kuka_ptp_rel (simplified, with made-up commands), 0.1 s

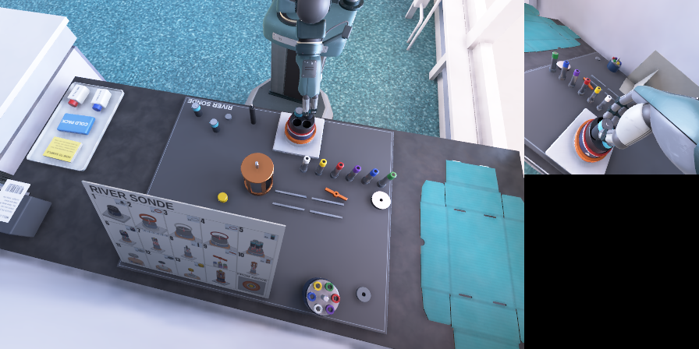R joints -20 -2 132 13 11, 464 173 157, -3 12 -99, 98 20 0, 18, tips 15 30 124, 24 63 125, 6 63 124. Torso joints 484. Base. Camera 909 216 732, -33 -15 -93, -36 93 -2

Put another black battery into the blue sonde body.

PTP_REL {A1 -0.01, A2 0.19, A3 0.17, A4 -0.36, A5 0.01}
GRIP(3.6)
